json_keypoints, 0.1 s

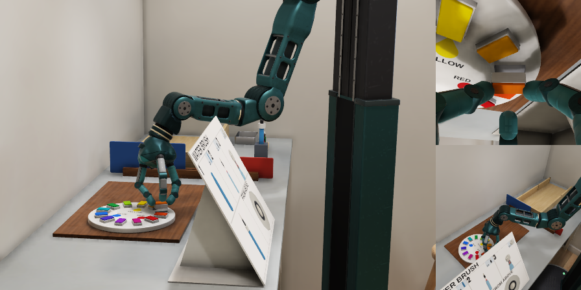R 518 181 61, 2 51 -86, -85 46 26, 29, tips 0 -25 152, 22 12 152, -16 9 151. Camera 887 1880 567, -28 -94 -21, -96 29 1
{"arm": {"points": [515.3, 118.8, 163.6, 538.7, 169.3, 54.6, 497.2, 191.8, 67.0], "thumb": [0.0, -24.5, 152.5], "index": [21.6, 12.5, 152.4], "middle": [-16.2, 9.3, 150.6]}}

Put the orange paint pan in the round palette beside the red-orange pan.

{"arm": {"points": [515.6, 120.9, 162.2, 537.6, 171.8, 53.1, 496.5, 193.2, 65.3], "thumb": [0.0, -22.5, 151.5], "index": [19.5, 11.4, 151.4], "middle": [-19.3, 10.9, 151.4]}}
